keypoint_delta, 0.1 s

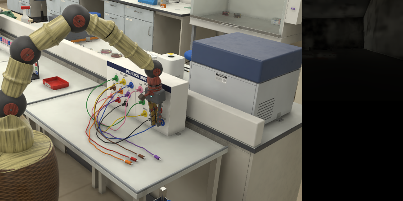R 64 814 1638, 11 99 9, 69 -1 -73, 12. Base. Camera 889, 2 39 92, 100 -4 0

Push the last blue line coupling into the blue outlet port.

R505499504511499492495499509 B500500500
